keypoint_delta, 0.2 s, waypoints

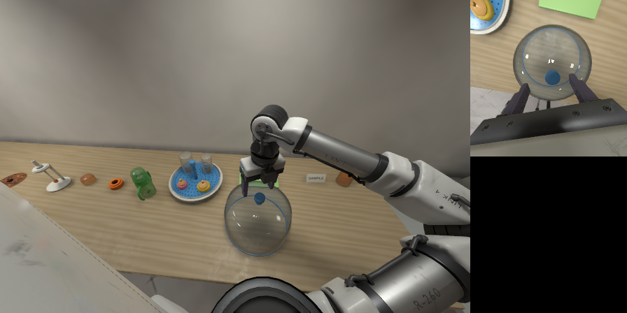R 71 389 301, -1 100 1, 94 1 33, 78. Base. Head 26 41. Camera 593, 0 65 76, 100 0 0

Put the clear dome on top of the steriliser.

R503500498500501499500501499
